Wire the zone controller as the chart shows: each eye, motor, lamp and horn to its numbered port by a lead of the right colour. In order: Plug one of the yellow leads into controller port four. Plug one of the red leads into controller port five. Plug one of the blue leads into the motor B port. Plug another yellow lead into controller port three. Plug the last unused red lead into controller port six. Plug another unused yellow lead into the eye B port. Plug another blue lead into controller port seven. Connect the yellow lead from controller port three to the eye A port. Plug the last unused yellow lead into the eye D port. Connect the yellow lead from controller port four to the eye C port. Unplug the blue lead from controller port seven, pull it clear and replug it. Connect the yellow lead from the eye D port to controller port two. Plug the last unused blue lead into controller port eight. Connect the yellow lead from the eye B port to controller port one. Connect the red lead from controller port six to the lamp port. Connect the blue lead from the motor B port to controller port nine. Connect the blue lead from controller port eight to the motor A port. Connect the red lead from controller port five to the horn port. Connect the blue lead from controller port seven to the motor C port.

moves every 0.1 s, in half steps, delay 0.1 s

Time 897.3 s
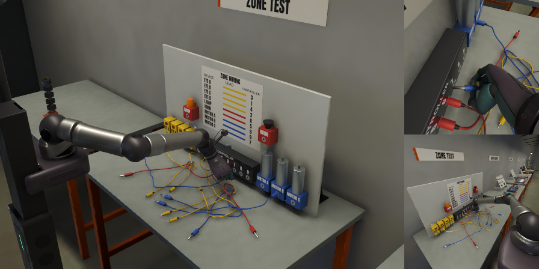C526 R523758661518586548556531424002t512534606i519557608m506545563r490544555l478542551e437684594

R488498492
R490496494496508504500t503509495i500489494l500499501
R493496496491518510500
R494494500488524516500
R496496502487528518500
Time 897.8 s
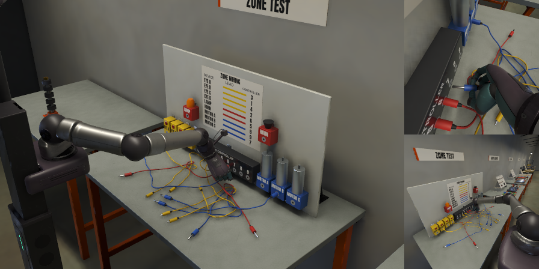C526 R522758660518588544549531418002t513534606i520558608m506545562r490544555l478542551e438683596

R494496500487528518500
R494496500488526516500
R494496500491520510500
hold
hold
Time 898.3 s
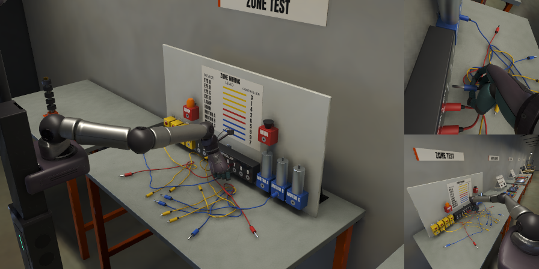C526 R521757660515593534532528410002t513534606i520558608m506545562r490544555l477542551e441682605

hold
hold
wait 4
R496492499504496496500
R496488499507494493500
R496486499
